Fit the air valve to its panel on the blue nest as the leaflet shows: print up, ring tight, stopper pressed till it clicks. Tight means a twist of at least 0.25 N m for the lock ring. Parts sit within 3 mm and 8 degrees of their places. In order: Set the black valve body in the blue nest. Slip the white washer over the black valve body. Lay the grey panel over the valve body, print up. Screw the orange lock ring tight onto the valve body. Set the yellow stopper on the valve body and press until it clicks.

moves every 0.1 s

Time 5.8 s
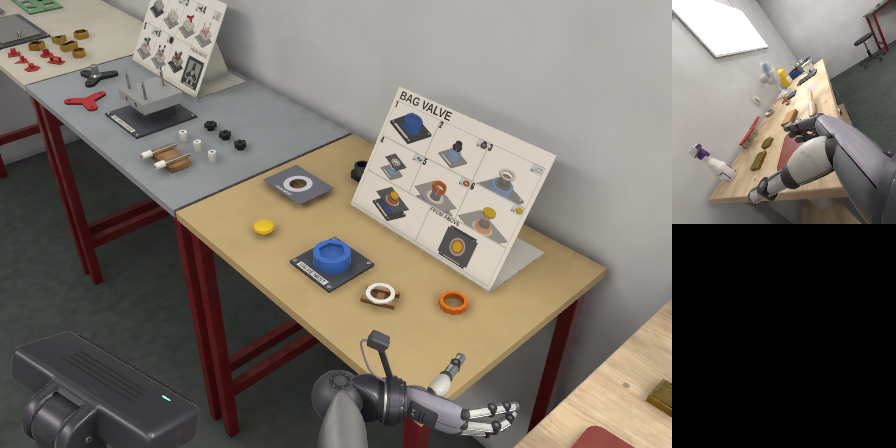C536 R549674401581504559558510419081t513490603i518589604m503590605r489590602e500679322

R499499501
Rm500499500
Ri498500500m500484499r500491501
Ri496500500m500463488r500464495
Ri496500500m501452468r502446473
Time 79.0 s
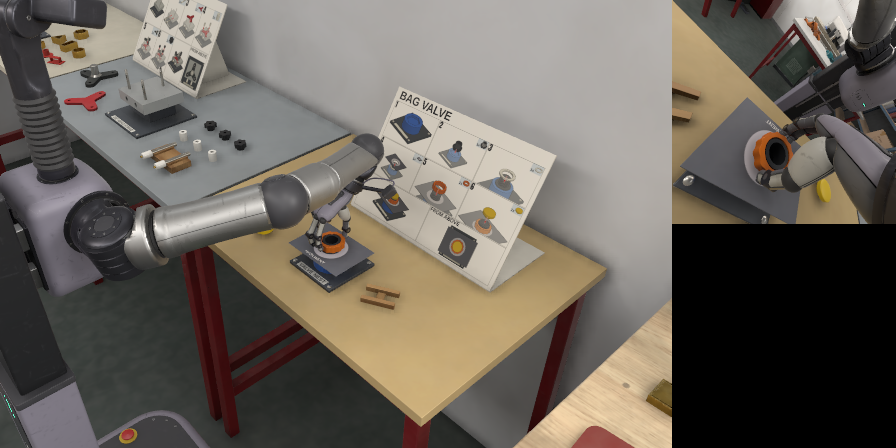C536 R495708526501600501416501445050t514508604i520570605m506570605r492536547e475652480

R500503502500577501500
R500503501500577501500t499523497m499490499
R500503501500577501500
R500503500501578501500
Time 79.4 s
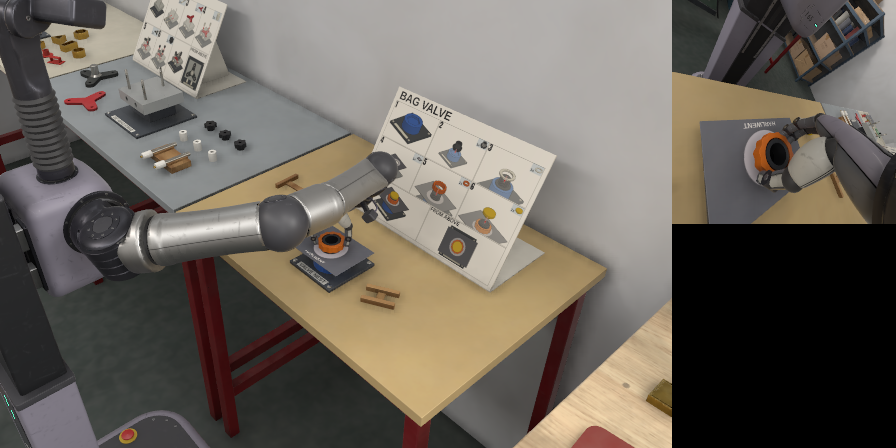C536 R496708526501600499405502532050t513508604i520570605m505570605r492536547e476653466

R500504501501577501500
R500504501501575501500
R501503501502570501500
R500503501502560501500
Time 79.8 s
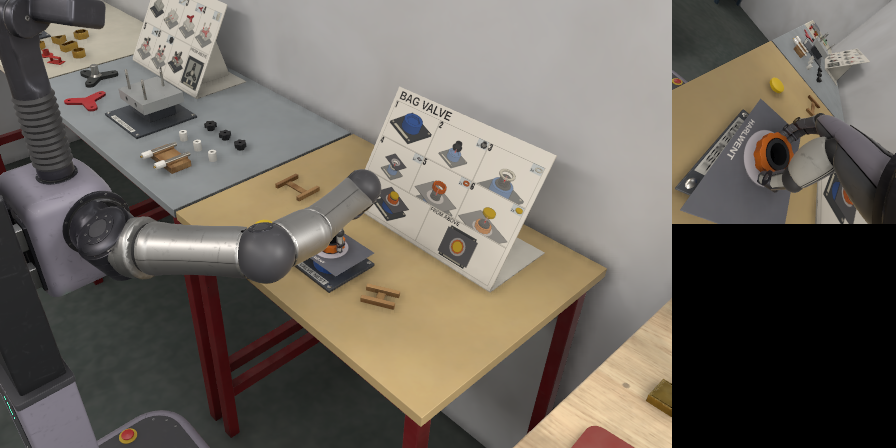C536 R496708526501600499456502590050t512508604i520570605m505570605r492536547e472652446

R500503501502548501500
R500503501502532500500
hold
hold
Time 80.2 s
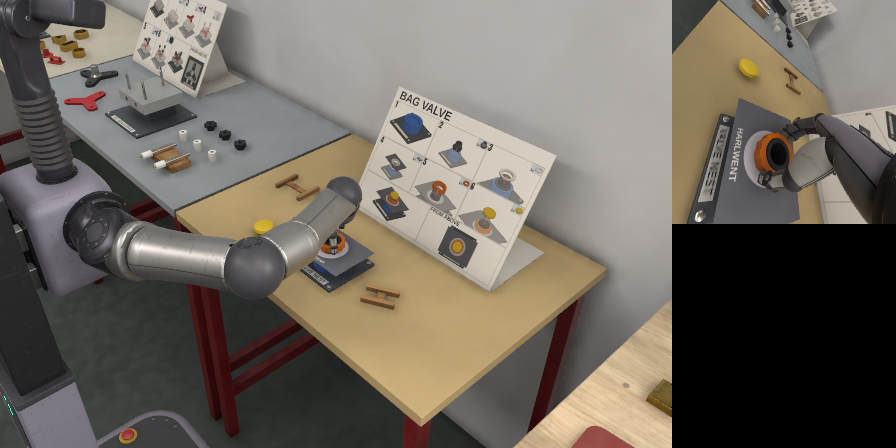C536 R496708526501600500488500599050t512508604i520570605m505570605r492536547e468653438

Rt503522497m500488498
hold
hold
R500500501500498501500t502518498i499492500m500491499
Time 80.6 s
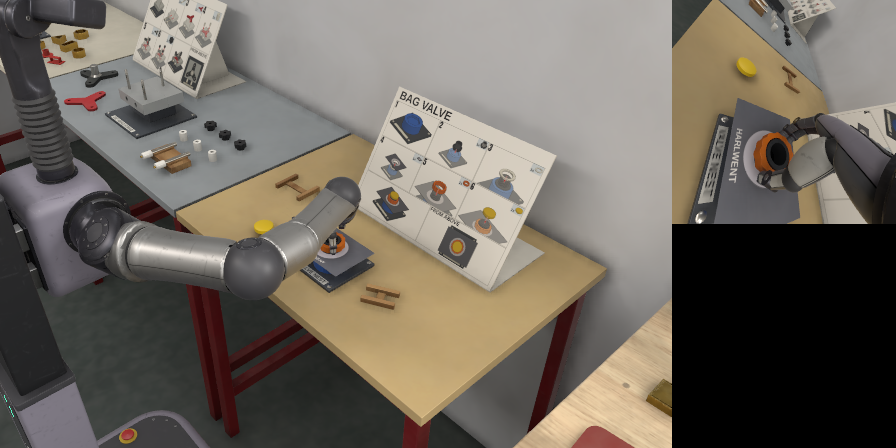C536 R496708526501600500490500599050t513508604i520570605m505570605r492536547e468653438

R500497501499495502500t500507500i500497500m500497500
R500496502499485501500t500499500i500501500m500501500
R500497502500474501500t499498500i500502500m500502500
R499497502500460500500t499497500i500503500m500503500
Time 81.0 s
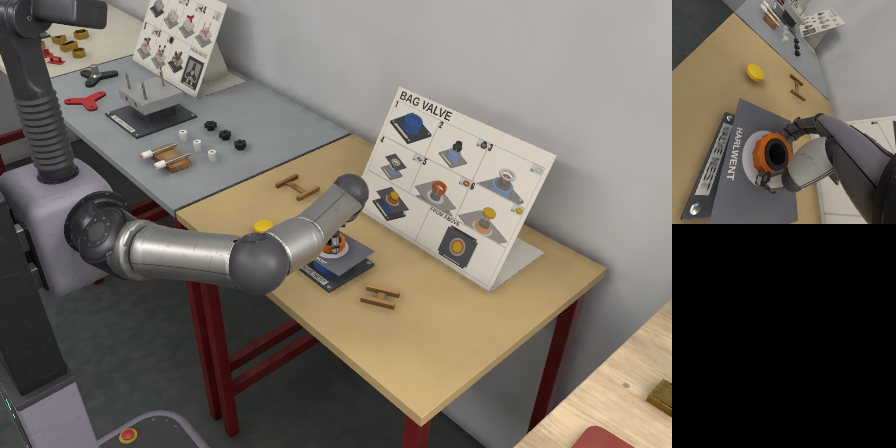C536 R496708526499600499473501596054t513506605i520572605m505572605r492536547e469652440

R499498501501448500500t499497500i500504500m500504500
R499499502501438500500t499494500i500506500m500506500r500499503
R499499502501431501500t500495500r500499504
R498499502501427501500t500497500r500499504
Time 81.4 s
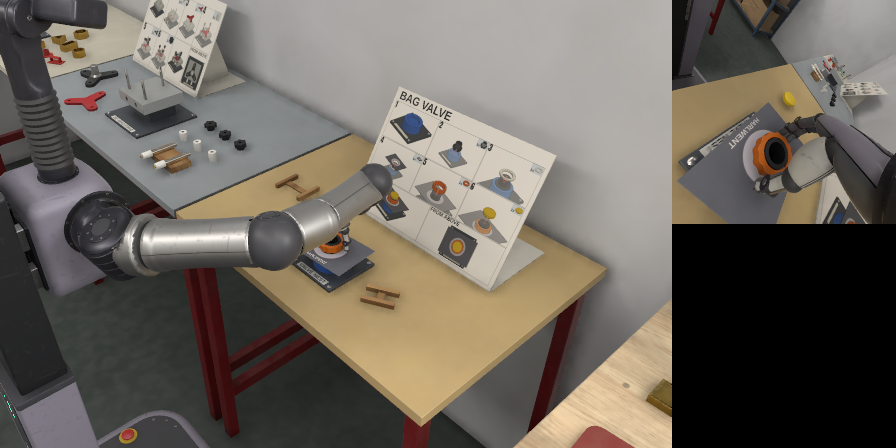C536 R496708526500600499421501561065t512500605i520578605m505578605r492535550e474652453

R498498502501425501500r500499505
R498499501501424501500r500499504
R498499500501424501500r500499504
R498499500500424501500
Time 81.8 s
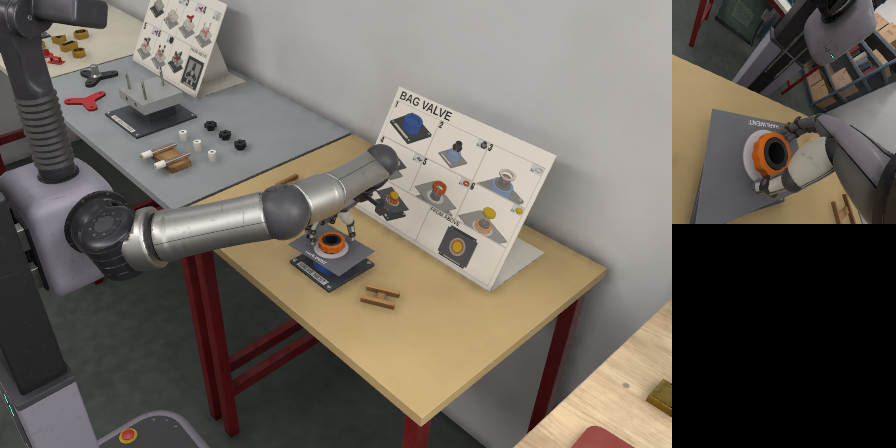C536 R496708526499600501401500485066t512500605i520578605m505578605r492534555e476652473

R498499500500425500500e494491542
R499498500500425499500e489476536
R499498500500425499500e484463530
R499498500500424499500e480455521
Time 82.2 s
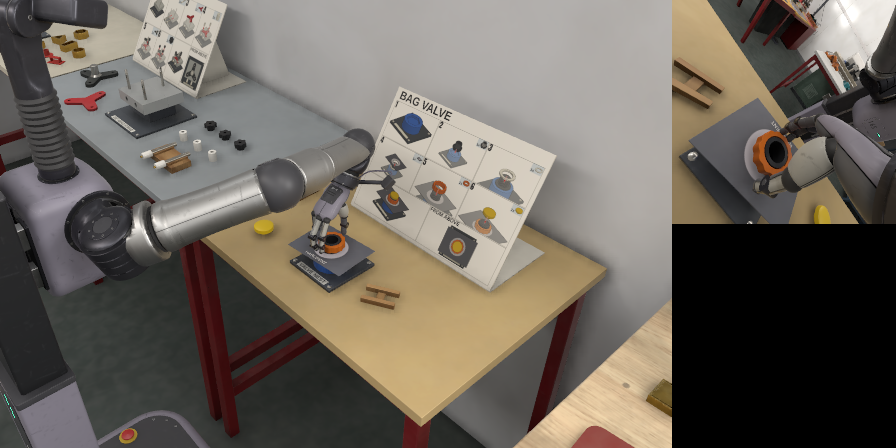C536 R496708527500600501442501418066t512500605i520578605m505578605r492533555e473647485

R499498498499424499500
R500498498499424499500
R500498498499425499500
R500499499499425500500
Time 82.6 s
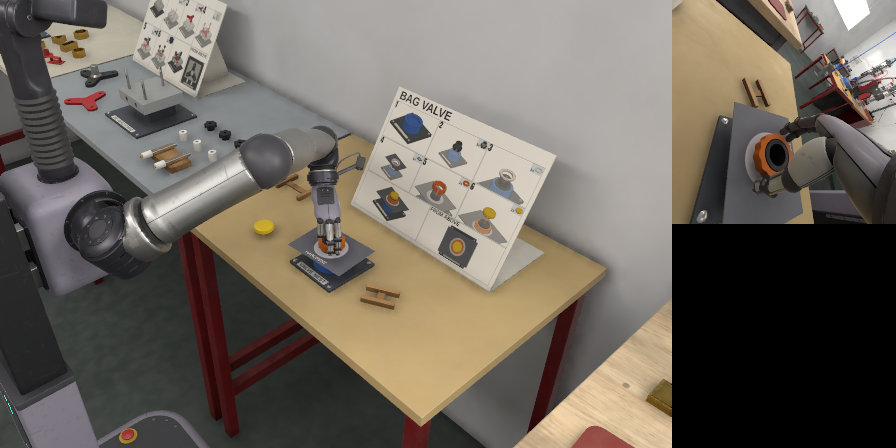C536 R496708526500600501510500400066t512500605i520578605m505578605r492533555e469636485

R499499500500425500500
R498499501500424500500
R498499501500424500500
R498499501500425499500
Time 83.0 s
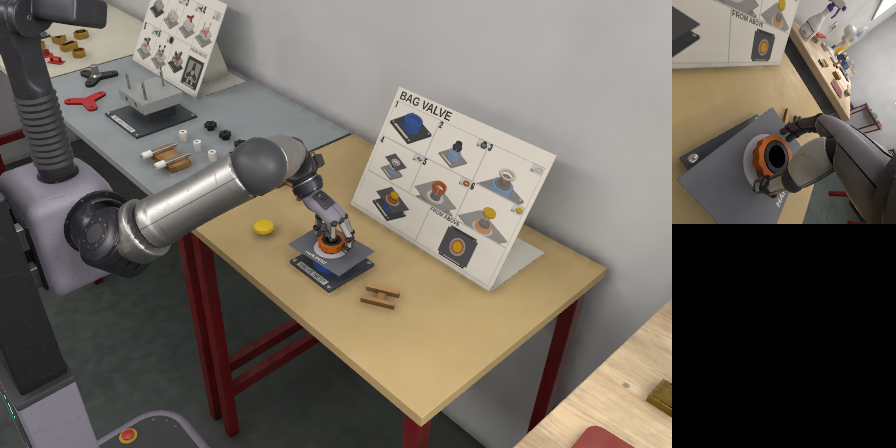C536 R496708526500600501579501438066t512500605i520578605m505578605r492533555e468631473

R498499501500425499500
R497499501500428499500
R497499501500433499500
R497499501500443499500e496524446
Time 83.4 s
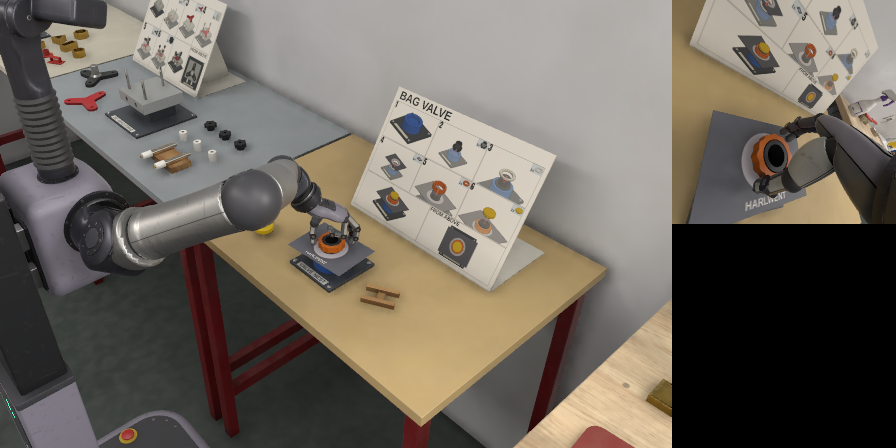C536 R496708526499600500598501519066t512500605i520578605m505578605r492533555e467633454

R498499501500455499500
R499499501500470499500e498520472
hold
hold
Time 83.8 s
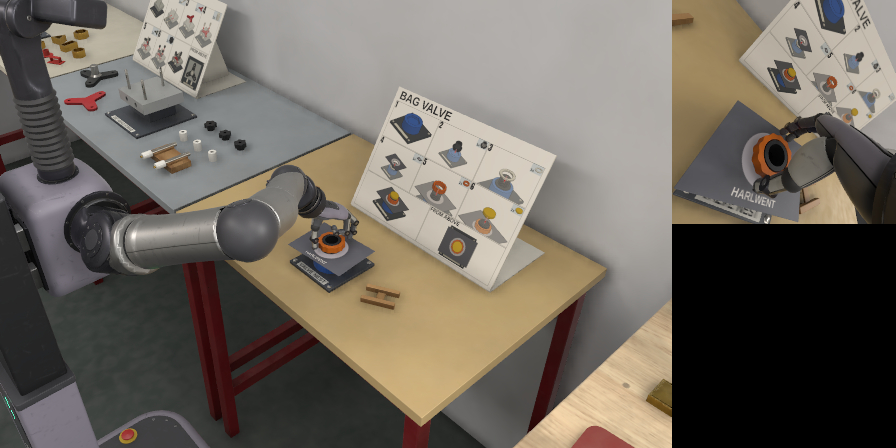C536 R496708526500600500587500550066t512500605i520578605m505578605r492533555e466639443

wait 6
R499500501
hold
hold
hold
R499500500500501500500t500505500i500495500m500495500
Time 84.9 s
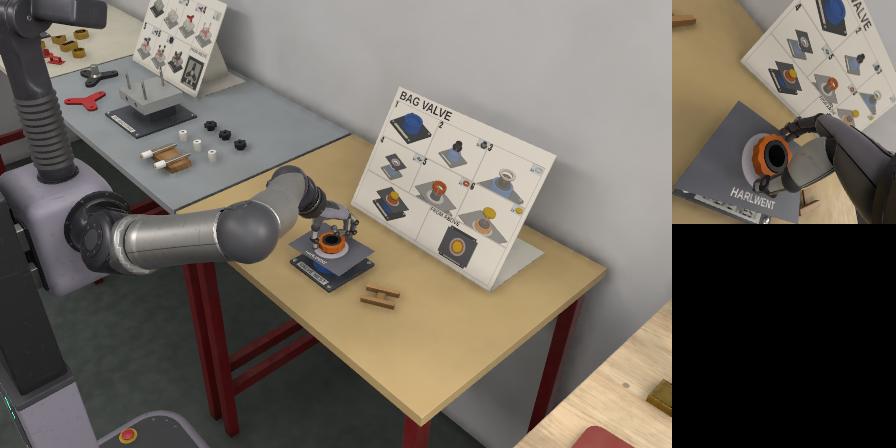C536 R496708526500600500586500550066t512500605i520578605m505578605r492533555e466640443

R499500500500502500500
R498499500499504500500i500495500m500495500
R498499500499506500500t500504500i500495500m500495500
R498499501500510500500t500504500i500495500m500495500
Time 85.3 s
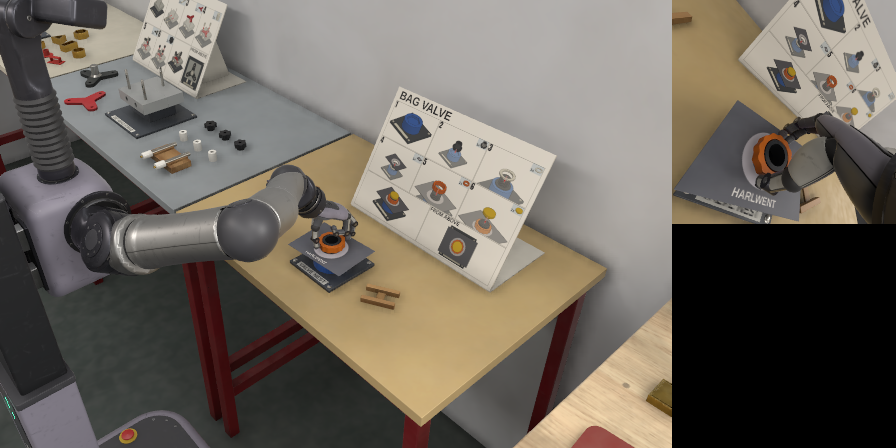C536 R496708526500600500588500548056t512504605i520573605m505573605r492533555e466639443

R499500501500515500500t500504500i500495500m500495500
R499500500500526500500i500499500m500499500
R499501500500541500500t501511500i499495500m500495499r500501498
R499502500500555500500t502520498i499491499m500491498r500500497
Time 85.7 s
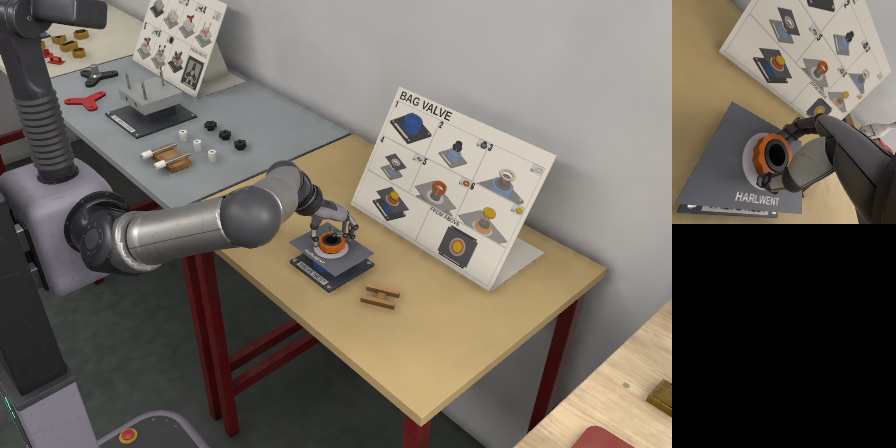C536 R496708526500600500597500525052t512507605i520571605m505571605r492534555e467636449

R499502501500565500500t502522497i499489499m500489498
R499502501499571499500t503522497i499488499m500488498r500500498
R499502501499574499500t503522497i499488499r500500498
R499502501499576499500r500500498
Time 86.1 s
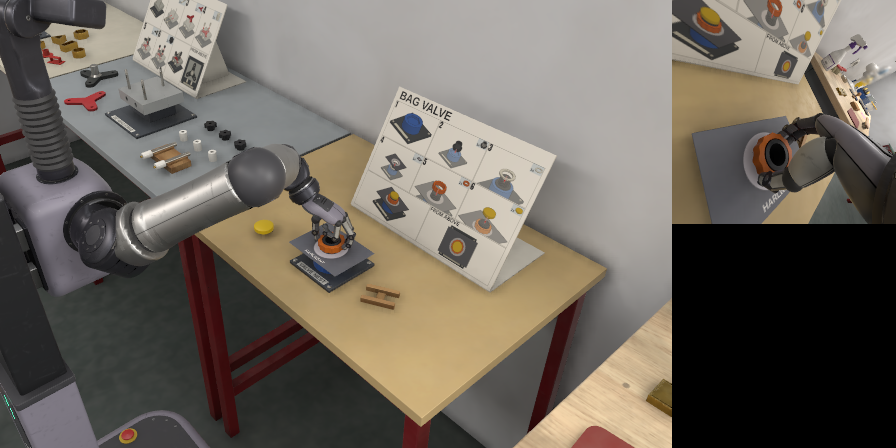C536 R496708526500600500590500456049t512508605i520569605m505570605r492534552e468631468

R498503501500576500500r500500498
R498503501500576500500
R498503501500576500500r500500498
R498503501499576500500
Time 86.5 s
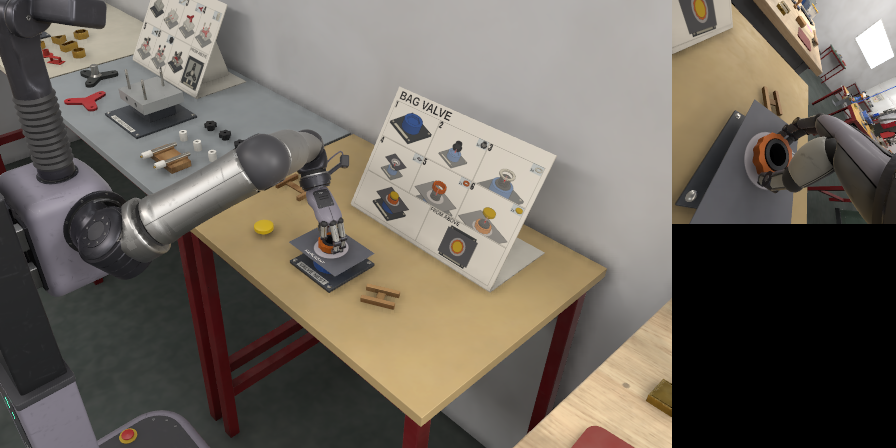C536 R496708526500600501529501404049t512508605i521569605m505570605r492534550e469635483

R499503501499576500500
R499503501500576501500t504523497r500501499
R499503501501577500500
R499503501501577500500
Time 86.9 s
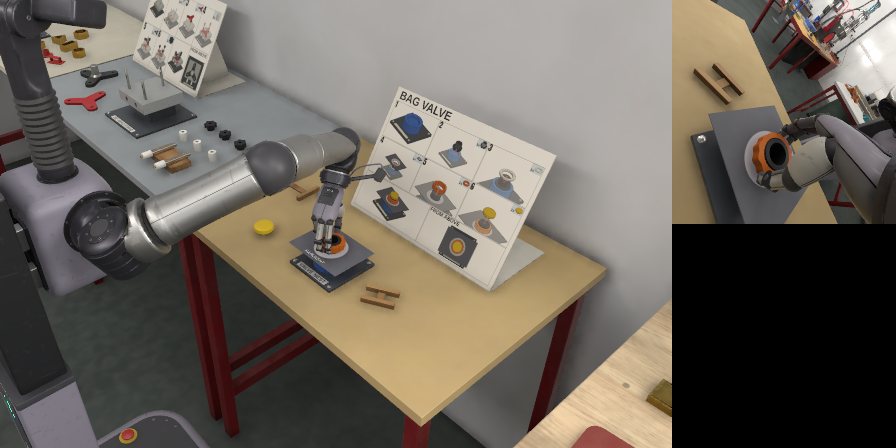C536 R495708526501600500451500413049t513508605i521569605m505569605r492535548e471641487

R500503501501577500500
R500503501500576501500t501523496r500501499
R500503501501577501500
R500503500501577501500
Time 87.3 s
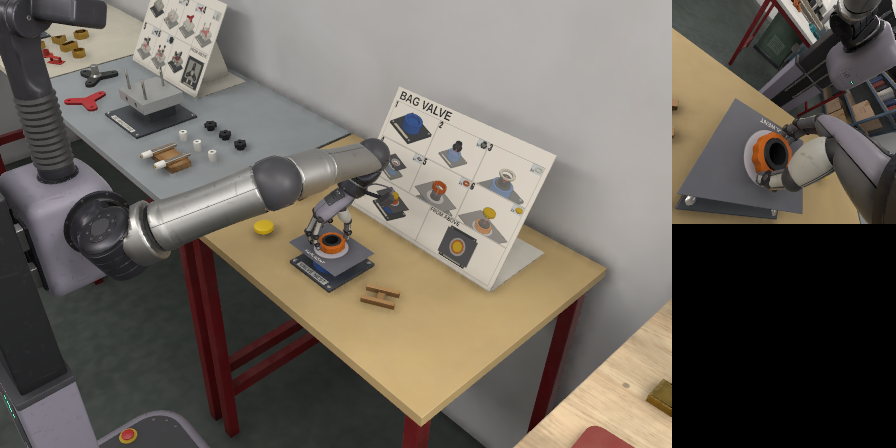C536 R495709526501600500406501466049t514507605i521569605m505569605r492535548e473644480

R500503500501577501500
R500503500501577501500
R500503501501577501500
R500503501501576501500
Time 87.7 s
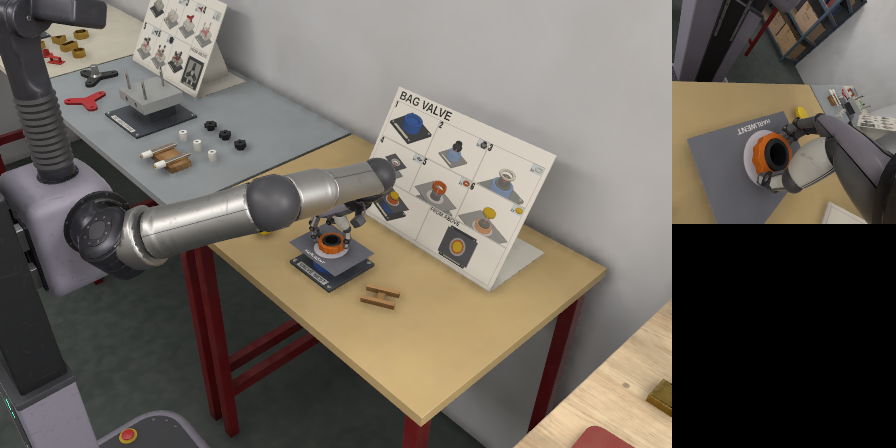C536 R496709526501600499415501553049t512507604i521569605m505569605r492536547e473642462

R500504500501572501500
R499504500502564500500
R499503500502553500500
R499503500502538500500
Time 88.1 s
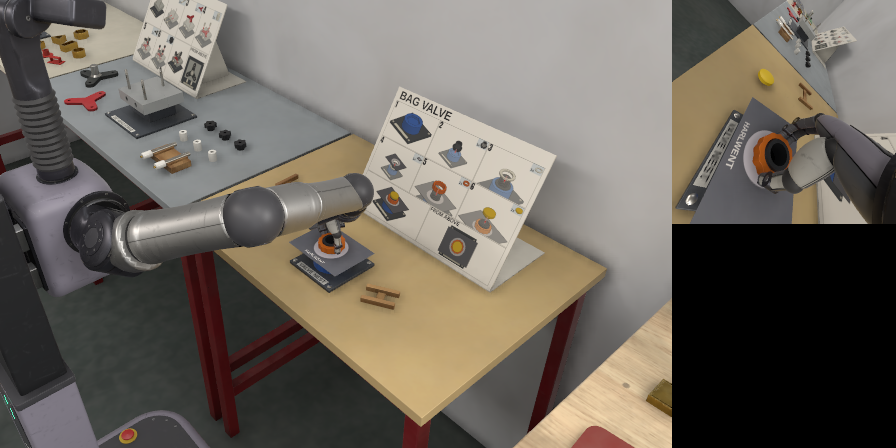C536 R496709526501600499471501596049t511507604i521569605m505569605r492536547e467637448

R499503500501523500500
hold
Rt505523497i498489499m500490498
hold
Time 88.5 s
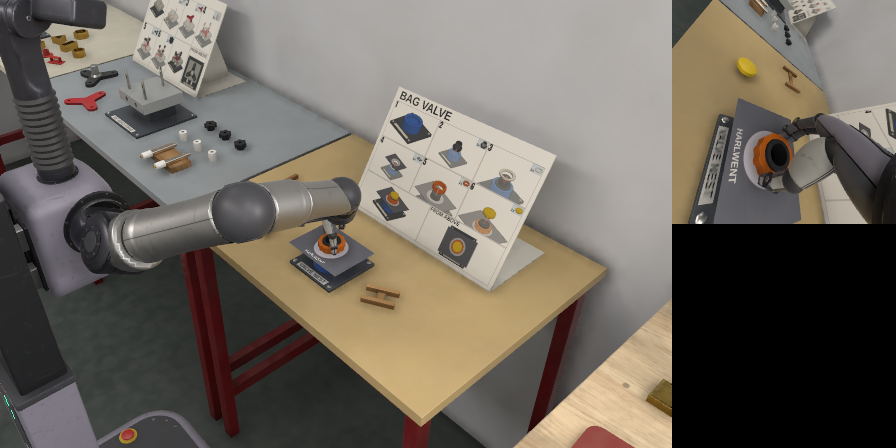C536 R496709526500600500490500599049t511507604i520569605m505569605r492536547e465634447

hold
hold
R499500501500498500500t502512499i499494499m500495499
R499497501500495500500t499500500i501500500m500499500
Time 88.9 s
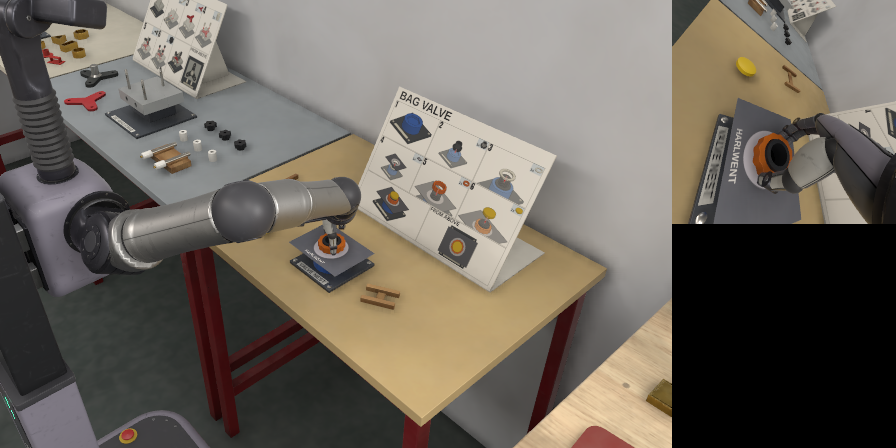C536 R496709526500600500490500600050t512507604i520569605m505569605r492536547e465634447

R499497501501485500500t500498500i500501500m500501500e507517496
R499497501501474500500t500498500i500503500m500503500e513528498
R500498500500460500500t500497500i500504500m500504500e518535506
R500498499500448499500t500494500i500508500m500508500r500499502e521533521
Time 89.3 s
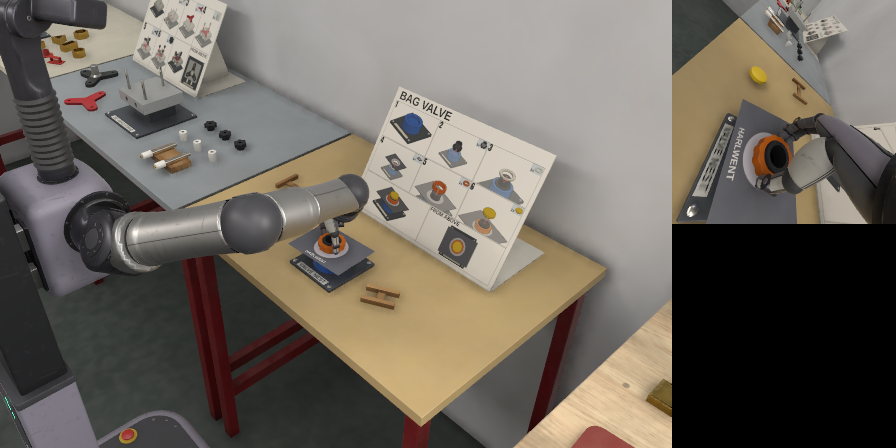C536 R495708527500600500468500595056t512503604i520572605m504572605r492536547e468640447

R500499499500438499500t500495500m501506500r500499504
R500499500500431500500t501498500r500499504
R499499501500427501500r500499505
R498499501500425501500r500499504
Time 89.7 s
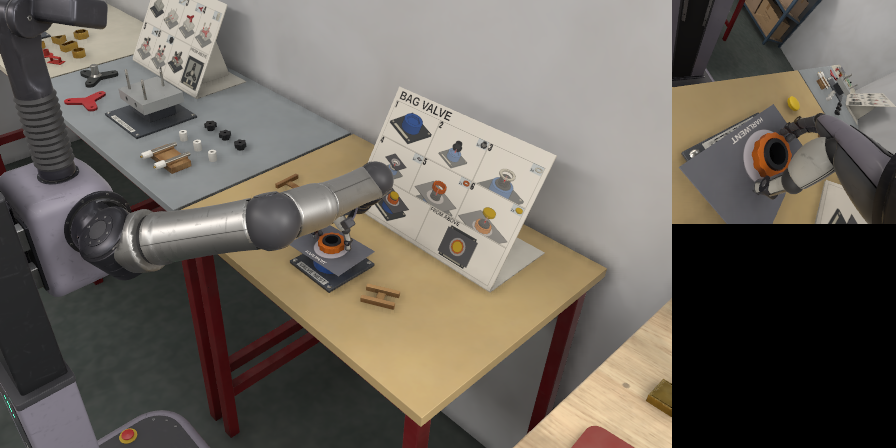C536 R496708526501600499415501553066t512500604i520578605m505578605r492534552e474646460

R497500501500425501500r500499504
R497499500500425501500r500500502
R498499500500424501500
R498498500499424500500
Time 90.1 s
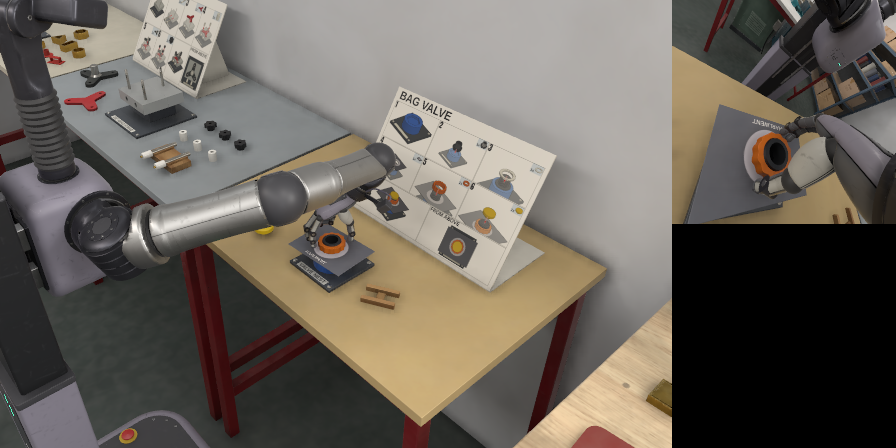C536 R496708526500600501403501475066t513500604i520578605m505578605r492534555e475648478

R499499500499424500500
R499498501499424499500e488479524
R499498500499424499500e485469517
R499498500499425499500
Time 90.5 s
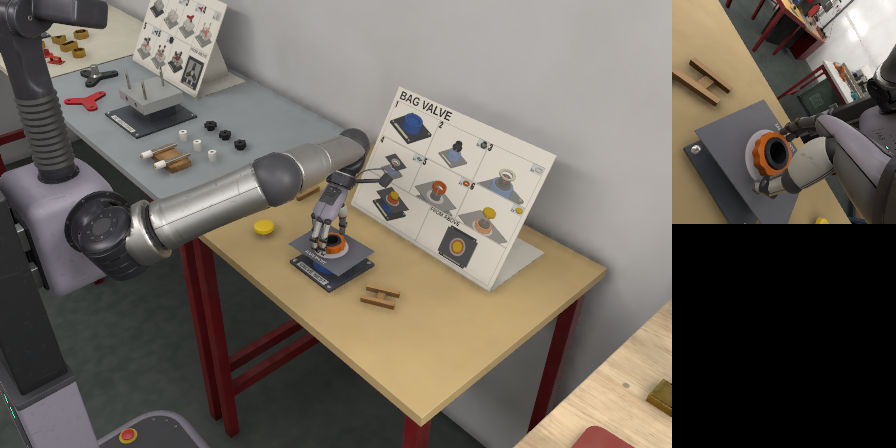C536 R496708526500600501451501413066t513500604i520578605m505578605r492534555e472643486

R499498499499425500500
R499499499499425500500
R499499499499424500500
R499499500499424500500
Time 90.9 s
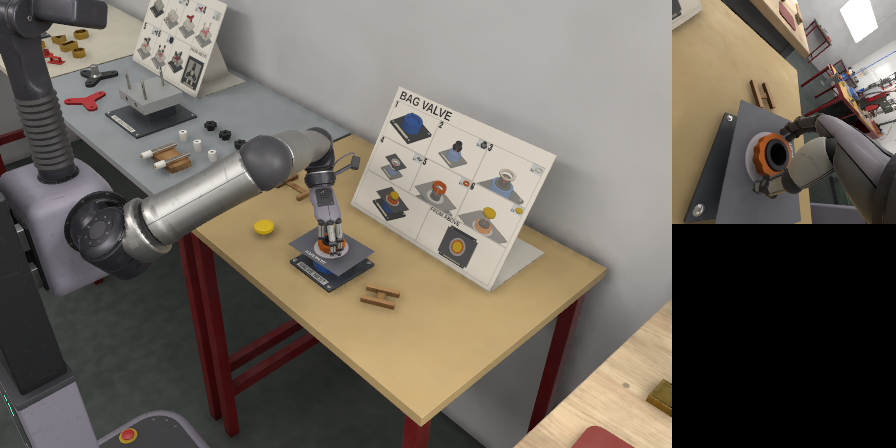C536 R496708526500600501529501404066t513500604i520578605m505578605r492534555e469635483

R499498501500424500500
R498498501500425500500
R498499501500425499500
R498499501500425499500
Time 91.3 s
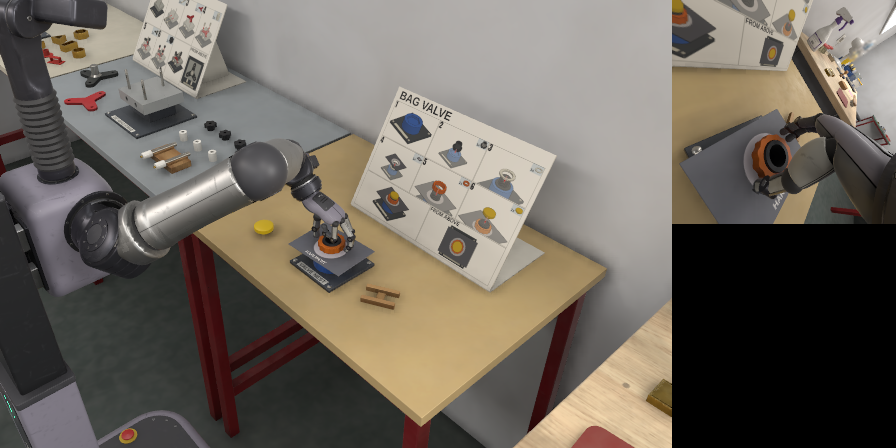C536 R496708526500600501589501455066t513500604i520578605m505578605r492534555e468631468

R497499501500428499500
R497499501500432499500
R497499501500443499500
R498499501500454499500
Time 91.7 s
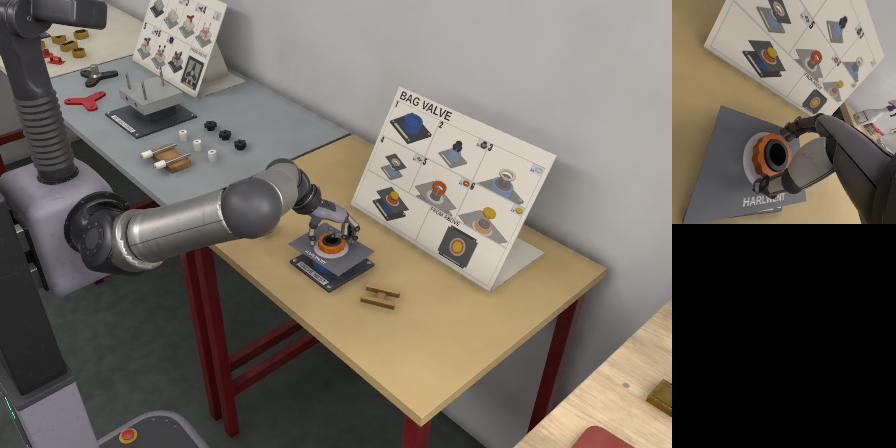C536 R496708526500600500596500527066t513500604i520578605m505578605r492534555e467636449

R499499501500470499500
hold
hold
hold
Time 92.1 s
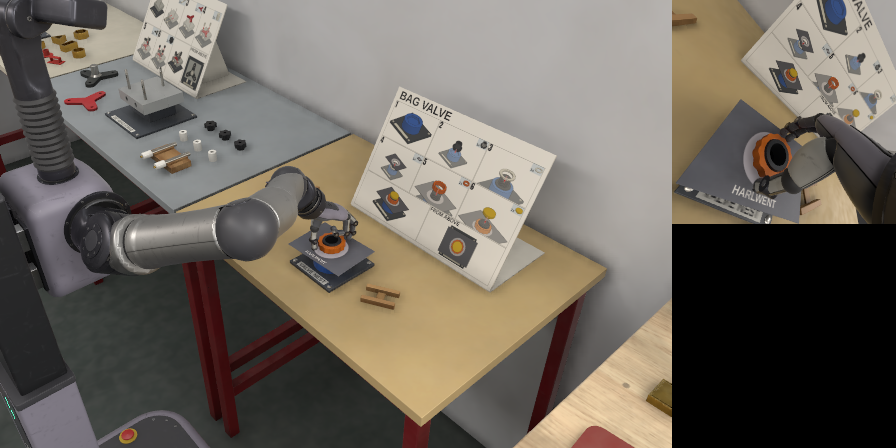C536 R496708526500600500586500551066t513500604i520578605m505578605r492534555e466639443

hold
hold
Rt500506500i500495500m500496500
R499499501500502500500i500494500m500495500
R499499501500503500500t500506500i500494500m500495500
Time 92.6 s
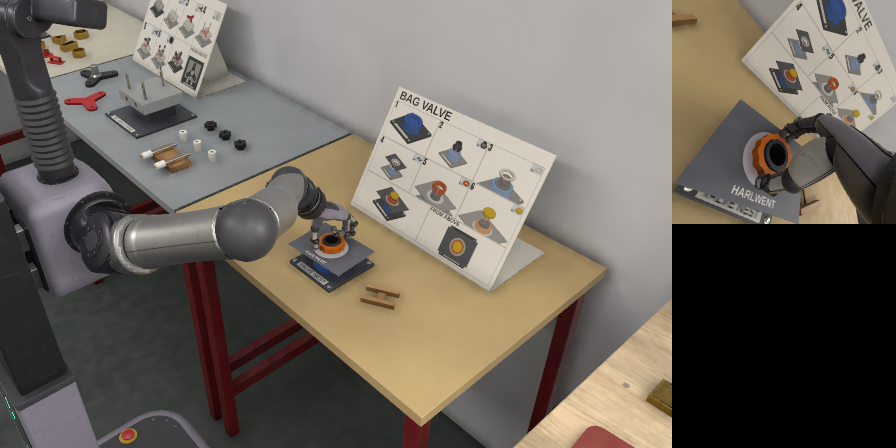C536 R496708526500600500586500550057t513504604i520573605m505574605r492534555e466639443

R499499501500505500500t500506500i500494500m500495500
R499499501500507500500t500506500i500494500m500495500
R499500501500513500500t500501500i500498500m500495500
R499501501500520500500t500505500i500498500m500498500
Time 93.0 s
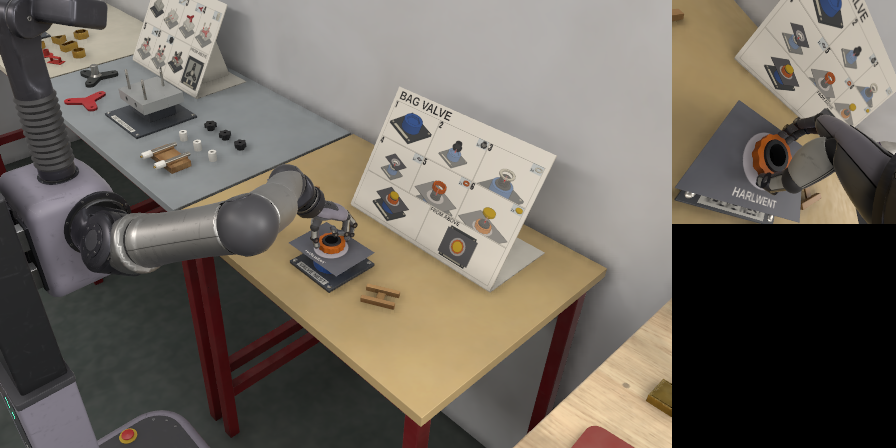C536 R496708526500600501591500542053t512505604i520570605m505570605r492534555e466638445

R499502500499534500500t501514499i499494500m500495499r500500498
R499502500499548500500t502523497i499490499m500492498
R499502500500561500500t502524497i499489499m500490498r500500497
R499502500500569500500t502524497i499488499m499488498
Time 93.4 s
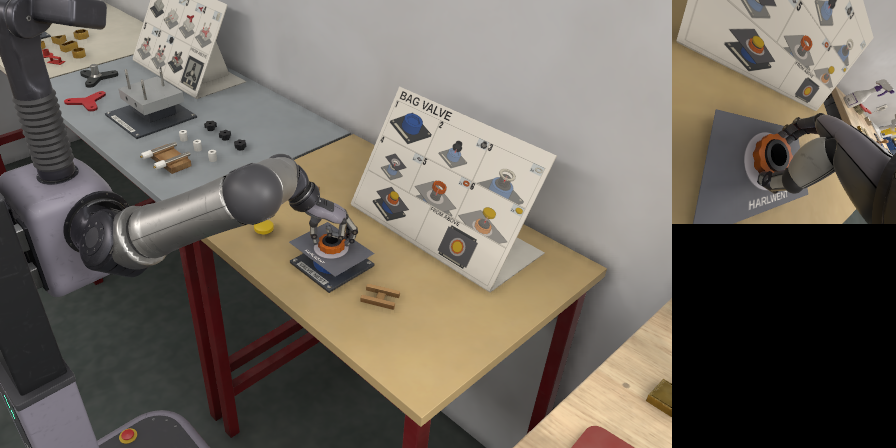C536 R496708526500600500600500493050t512508604i520569605m506570605r492534553e467633457

R499503500500573500500r500500498
R499503500499575500500r500500498
R498503500499576500500m500489498r500500498
R498503500499576500500
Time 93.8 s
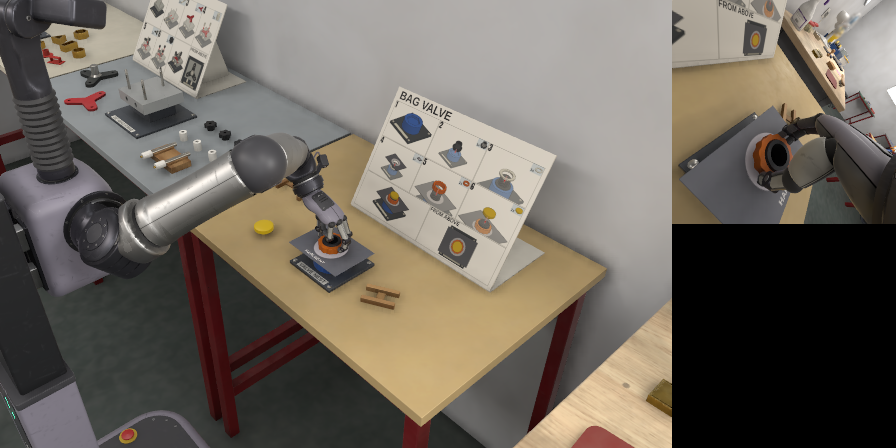C536 R496709526500600501565500424049t512508604i520569605m505570605r492534550e468631475

R497502500499577500500t503524496r500500498
R497503501500576501500
R497503501500576501500
R498503501500576501500r500501498
